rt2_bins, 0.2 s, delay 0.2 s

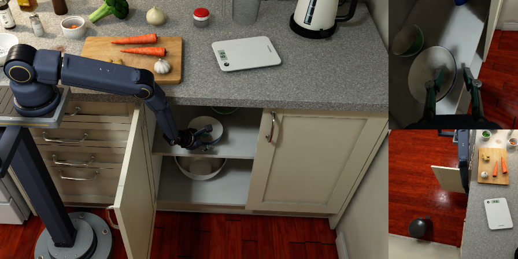R 613 211 73, 55 50 -66, 38 -86 -33, 45. Camera 608 -814 1278, -3 67 -74, 100 5 0

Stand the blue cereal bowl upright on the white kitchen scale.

0 131 128 125 127 128 127 135
